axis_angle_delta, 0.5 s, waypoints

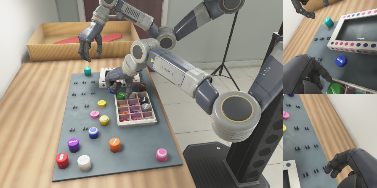R 642 -218 111, 0 0 -100, 77 64 0, 40, tips 15 19 124, 24 74 125, 6 74 125, -9 40 66, -21 39 59. L 543 -16 51, 0 0 -100, -71 71 0, 24, tips 15 -20 124, 15 -74 125, 6 -44 72, -10 -41 63, -22 -40 57. Base. Camera 591 648 513, -15 -80 -57, -99 17 3

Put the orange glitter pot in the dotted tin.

right position: 0.0 0.1 0.0; thumb: 0.0 0.0 0.0; index: 0.0 0.0 0.0; middle: 0.0 0.0 0.0; ring: 0.0 0.0 0.0; little: 0.0 0.0 0.0
left position: 0.2 1.4 1.6; rotation: -0.24 -0.85 -0.46 0.5; gripper: 2.4; thumb: 0.0 0.0 0.0; index: 0.0 0.2 0.0; middle: 0.0 0.0 0.2; ring: 0.0 0.1 0.2; little: 0.0 0.0 0.1
base: -0.1 0.0 0.0
